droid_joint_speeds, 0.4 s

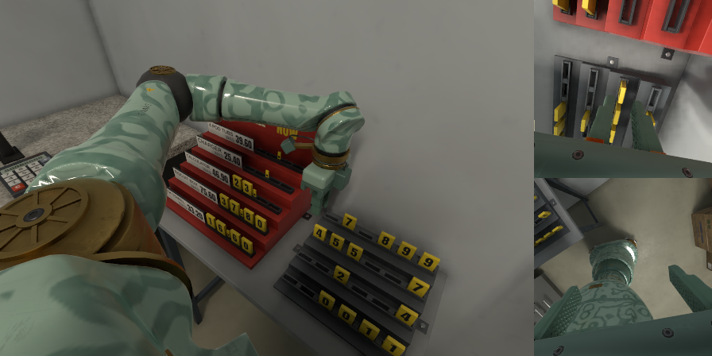R joints 135 41 -80 117 -97 133 -144, 313 -154 427, 0 0 -100, 0 -100 0, 110. L joints 102 67 -100 109 -122 101 -62, 447 349 149, 0 1 -100, 96 29 0, 22. Torso joints 325. Base. Head 56 38. Camera 119 71 553, 44 65 -62, 83 -56 0

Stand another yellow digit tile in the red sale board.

[0.00, 0.01, 0.00, 0.00, 0.00, 0.00, 0.00, 0.00, -0.34, -0.11, -0.02, -0.10, -0.05, -0.37, 0.23, 0.80, 0.000, 0.000, 0.000, 0.000, 0.00, 0.00]
